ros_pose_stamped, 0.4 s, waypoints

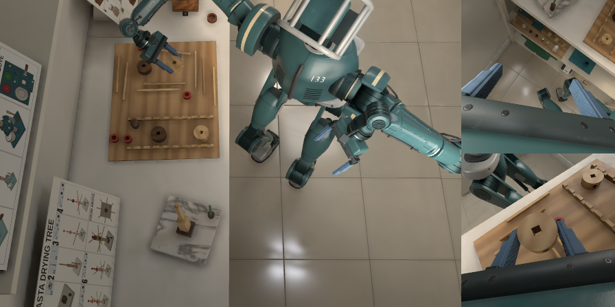R 249 -446 139, -17 75 -64, 98 22 -1, 59. L 313 218 338, 46 -27 -85, -52 -85 -1, 110. Base. Camera 882 251 1614, -29 -20 -94, -58 81 1
right_pose: {position: {x: 0.2489, y: -0.4458, z: 0.1392}, orientation: {x: -0.567, y: -0.706, z: -0.263, w: 0.334}}
right_gripper: {position: 0.0592}
left_pose: {position: {x: 0.3129, y: 0.2183, z: 0.3375}, orientation: {x: 0.925, y: -0.262, z: 0.267, w: 0.070}}
left_gripper: {position: 0.1100}
base: {forward: 0.0000, left: 0.0000, turn_left: 0.000}

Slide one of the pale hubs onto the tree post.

right_pose: {position: {x: 0.3490, y: -0.3544, z: 0.2135}, orientation: {x: -0.690, y: -0.584, z: -0.322, w: 0.282}}
right_gripper: {position: 0.0493}
left_pose: {position: {x: 0.3129, y: 0.2184, z: 0.3376}, orientation: {x: 0.925, y: -0.262, z: 0.267, w: 0.070}}
